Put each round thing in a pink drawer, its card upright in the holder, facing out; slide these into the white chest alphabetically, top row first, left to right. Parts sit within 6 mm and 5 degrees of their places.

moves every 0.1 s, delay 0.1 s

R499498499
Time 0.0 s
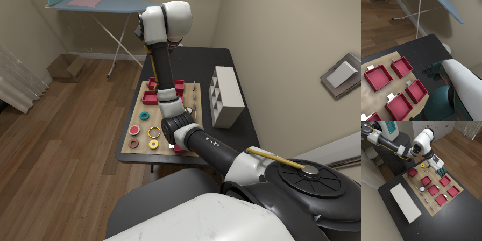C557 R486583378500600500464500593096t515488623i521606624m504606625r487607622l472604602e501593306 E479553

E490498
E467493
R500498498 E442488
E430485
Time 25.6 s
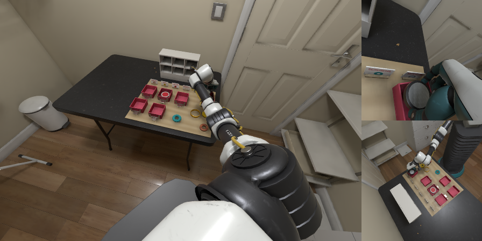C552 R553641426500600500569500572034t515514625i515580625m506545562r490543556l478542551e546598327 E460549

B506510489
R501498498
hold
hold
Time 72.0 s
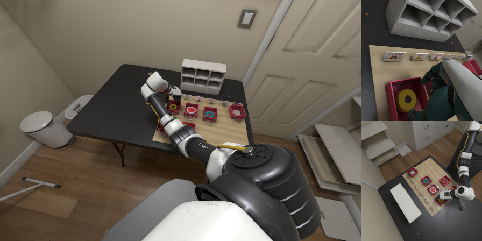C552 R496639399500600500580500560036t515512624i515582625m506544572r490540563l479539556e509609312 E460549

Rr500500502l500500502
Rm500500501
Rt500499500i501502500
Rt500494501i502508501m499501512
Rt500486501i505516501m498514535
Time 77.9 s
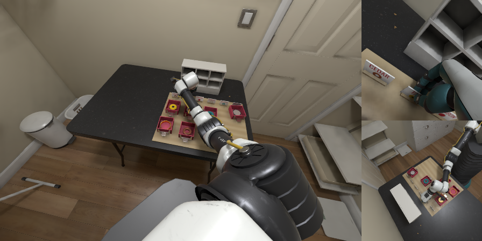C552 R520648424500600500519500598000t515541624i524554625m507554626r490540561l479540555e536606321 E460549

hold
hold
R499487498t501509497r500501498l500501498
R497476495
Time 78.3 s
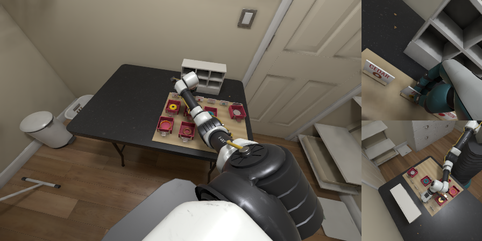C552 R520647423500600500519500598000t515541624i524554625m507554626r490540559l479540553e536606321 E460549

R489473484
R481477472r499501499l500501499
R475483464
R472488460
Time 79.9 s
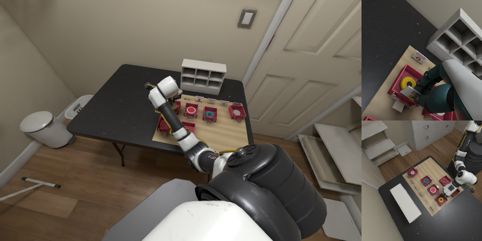C552 R494632387500600500518500598000t515541624i524554625m507554626r490542556l478541551e524621301 E460549

R501512498500498500500
R501508499500499500500
R500506501
R500504502
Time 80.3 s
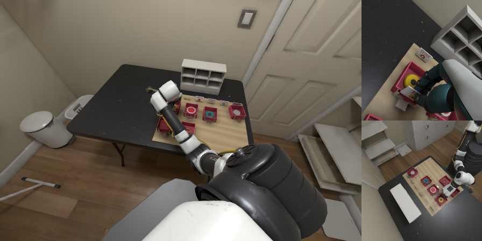C552 R494637387499600500516500599000t515541624i524554625m507554626r490542556l478541551e527622299 E460549

R500502502
R500501501
R500502500
R500504499
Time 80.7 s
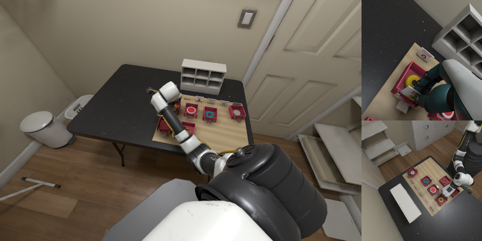C552 R494639388499600500516500599000t515541624i524554625m507554626r490542556l478541551e527622299 E460549

R500506497
R500508497
R500508497
R499506498
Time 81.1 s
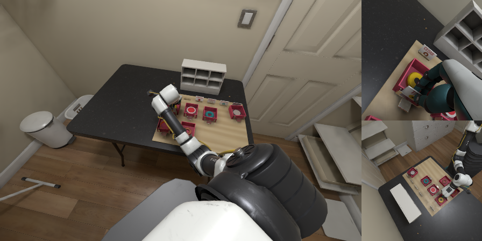C552 R494643387500600500516500599000t515541624i524555625m507554626r490542556l478541551e527623298 E460549

R499503498
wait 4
R500499499
hold
hold
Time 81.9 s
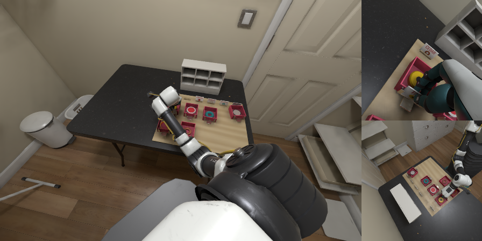C552 R494644387499600500516500599000t515541624i524554625m506554625r490542556l478541551e527624297 E460549

Rt501504499i500498499m500498499
Rt500501500i500499500m500499500
Rt500498500i500502500m500502500
Rt500496500i500505500m500505500
Rt500493499i500508500m500508500r500499502l500499501
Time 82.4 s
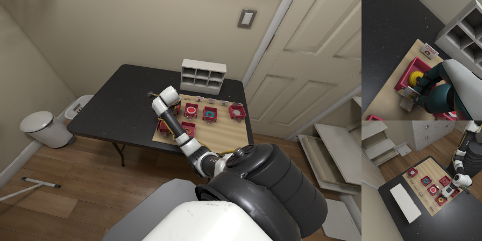C552 R494644387499600500516500599001t515539625i524555625m507554625r490542556l478541551e528624297 E460549

Rt500493499i500505500m500508500r500497503l501497503
Rt500496500i500502500m500503500r500498506l500498505
hold
R500493501t500498500i500501500m500501500r500500503l500500503
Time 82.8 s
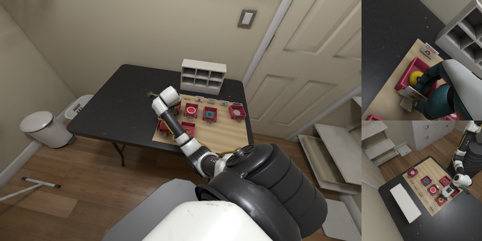C552 R494644387499600500516500599014t515533624i524561625m507562625r490540561l478539555e528624297 E460549

R500483505m500501500r500500502l500501503
R502480518r500500502
R504488535500501500500r500500502l501500502
R506496546r500500502
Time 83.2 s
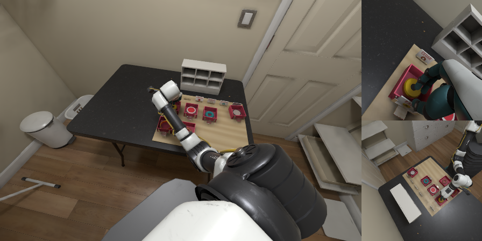C552 R494639394499600500516500599016t515531624i524562625m507562625r490540564l478540558e527621302 E460549

R507498549500501500500r500500502l501500501
R507498550501502500500l500500501
R506498549
R505498542
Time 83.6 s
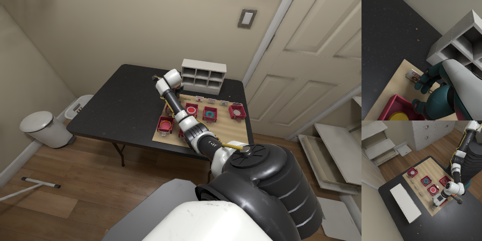C552 R497640415499600499518501598016t515531624i524562625m507562625r490540566l479539559e523610316 E460549

R504498533501501500500
R503498521
hold
hold
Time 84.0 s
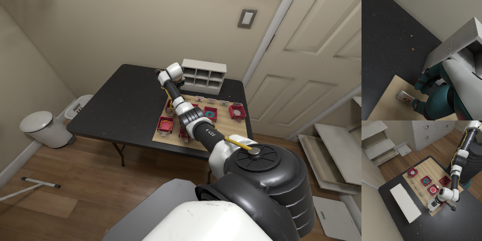C552 R499640428499600499519501598016t515531624i524562625m507562625r490540566l478539559e517597326 E460549

R500498498
hold
hold
R501508498501500499500
R501517498
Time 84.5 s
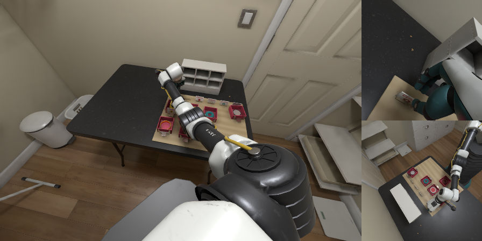C552 R499640428499600500519500598016t515531624i524562625m507562625r490540566l478539559e517598326 E460549

R501518498
R500512499
R500506499
hold
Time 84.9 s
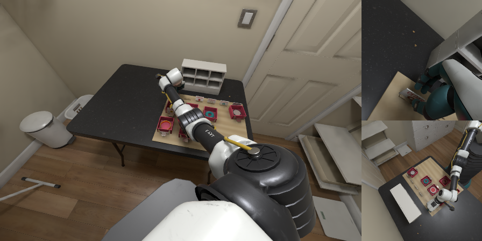C552 R500647428500600500519500598016t515531624i524562625m507562625r490540566l478539559e516598325 E460549

hold
Rt500504500i500495500m500495500
R500498498
Ri500494500m500495500
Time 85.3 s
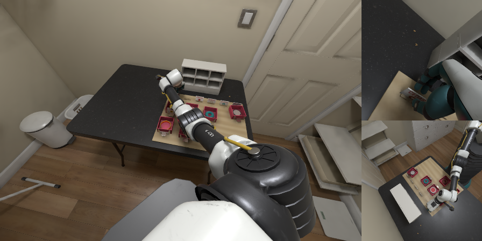C552 R500648428500600500519500598010t515534624i524559626m507559625r490540566l478539559e516598326 E460549

Rt500503500i500494500m500495500
Rt500503500i500494500m500495500
Ri500494500m500495500
Rt499503501m500496500
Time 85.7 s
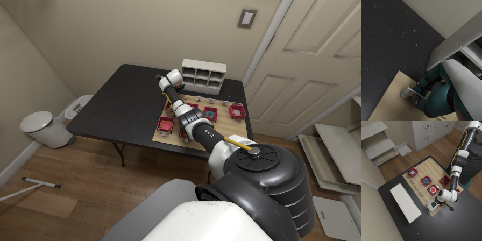C552 R499648428500600500519500598002t516537624i524553626m507554625r490540566l478539559e516598325 E460549

Rt499504500
Rt500503499i499497499m499499499
Rt501508497i498495498m499497498r500501498l501500498
Rr500500497
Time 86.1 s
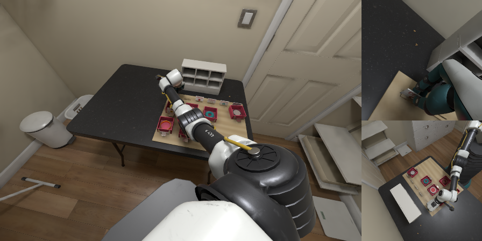C552 R499648428500600500519500598000t515537624i524551626m506552625r490540565l479539559e516598325 E460549

Rt501510497i499494498m500495498l501500497
Rt501509497i499494498r500500497
Rr500500497l501500498
Rl500500498
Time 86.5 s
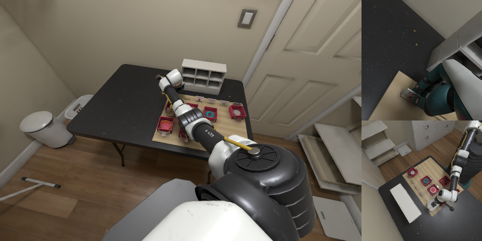C552 R499648428500600500519500598000t515538624i525550626m506551625r490540562l479539556e516598325 E460549

Rm500497499r500500497l500500498
hold
R500497498r500501497l500501498
hold
hold
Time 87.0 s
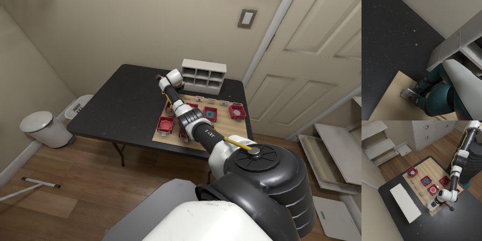C552 R499648428500600500519500598000t515538624i524550626m507551625r490540558l479540553e516598325 E460549

R500486498r500501498l500501498
R501473497
R502463490
R503461481t502509497m499496498r499502499l500501499
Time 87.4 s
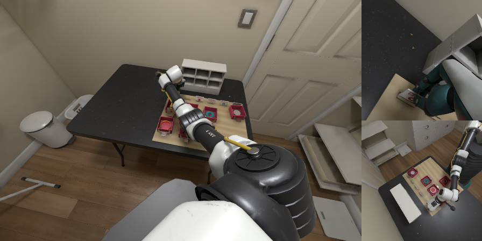C552 R500641427500600500519500598000t515538624i524550626m507551626r490541556l478541551e517598325 E460549

R506472468
R508487457
R509497450
R509498448
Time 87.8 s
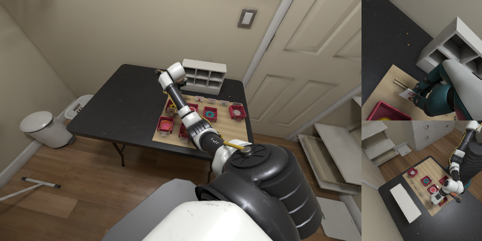C552 R502631413500600501519499598000t515538624i524550626m506551625r490543556l478542551e526608319 E460549

R510499448
R510499449
R509499449
R509499449
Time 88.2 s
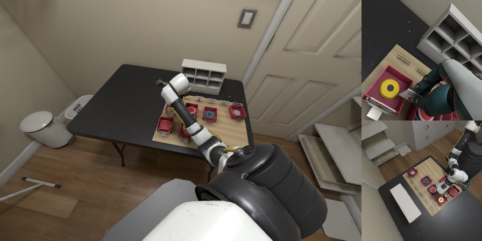C552 R506631391500600501519499598000t515538624i524550626m506551625r490543556l478542551e538619306 E460549

R509499448
R509499449
R509499449
R509499448
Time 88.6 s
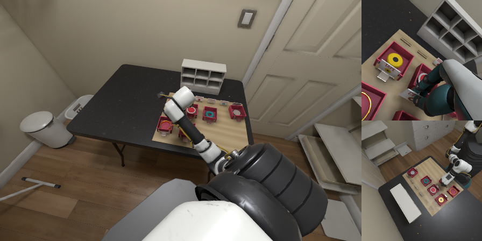C552 R511631366500600501519499598000t515538624i524550626m506551625r490543556l478542551e549626289 E460549

R509499449
R508499451
R507499459
R505499470
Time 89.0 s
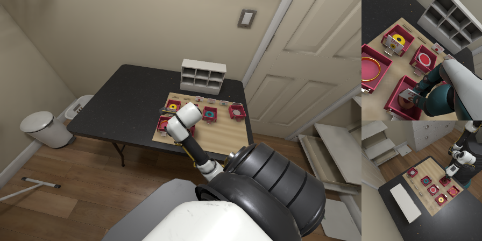C552 R514631348500600501519499598000t515538624i524550626m506551625r490543556l478542551e549629275 E460549

R502500483
R500500494
hold
hold
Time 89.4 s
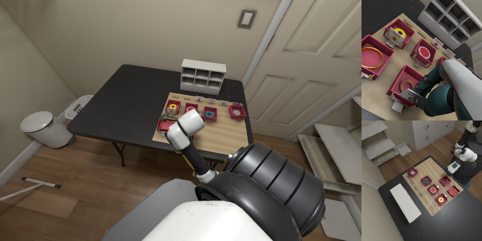C552 R515631342500600500519500598000t515538624i524550626m506551625r490543556l478542551e548631266 E460549

hold
R499498499
R498502499499501499500
R497509500499504497500
R497513501499505497500
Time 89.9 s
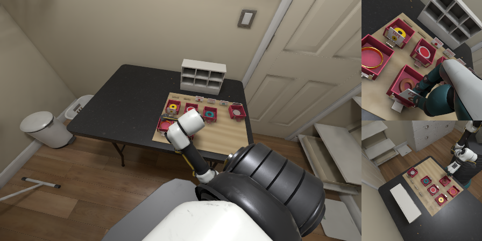C552 R515632342501600500519500598000t515538624i524550626m506551625r490543556l478542551e547631266 E460549

R498511501
R500508500
R501505501
R500503502
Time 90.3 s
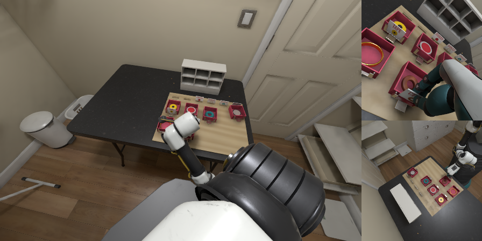C552 R515637342503600499524501597000t515538624i524550626m506551625r490543556l478542551e544631263 E460549

R500502502
R500502501
R499504500
R499506499
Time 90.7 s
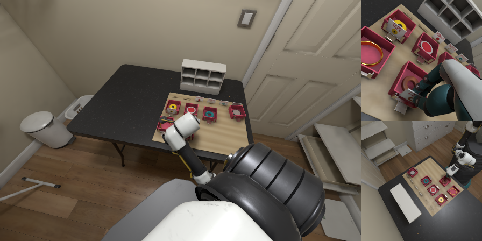C552 R515639344503600499524501597000t515538624i524550626m506551625r490543556l478542551e546631263 E460549

R499507497
R499507497
R499507498
R499506498
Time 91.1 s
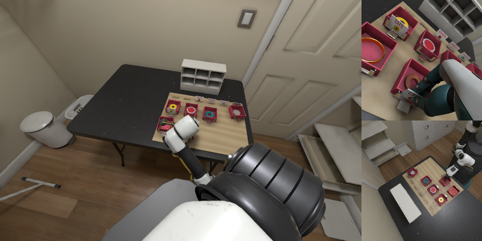C552 R515642343503600499524501597000t515538624i524550626m506551625r490543556l478542551e546631261 E460549

hold
R499500499
hold
hold
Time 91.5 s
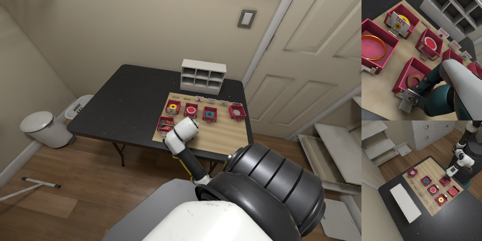C552 R515644343503600499524500597000t515538624i524550626m506551625r490543556l478542551e547631259 E460549

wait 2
R498499500
hold
R499499500
hold
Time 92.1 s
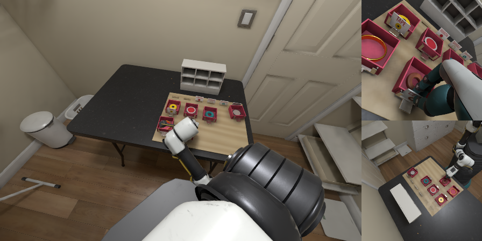C552 R515644343503600499524500597000t515538624i524550626m506551625r490543556l478542551e546631259 E460549

hold
Rt502508497i499496498m500497498
Rt501503499i499499499m500499499
Rt500499500i500501500m500501500
Rt500497500i500503500m500503500
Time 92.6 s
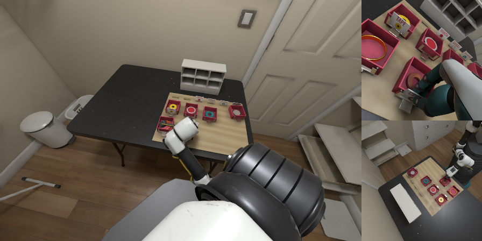C552 R515644343503600499524501597000t515537624i525550625m507551625r490543556l478542551e547631259 E460549

Rt500495500i500505500m500505500
Rt500493500i500512500m500509500r500499502l500499501
Rt500496500i500509500m500507500r500498506l501497503
Rt500501500i500505500r500499505l500499504
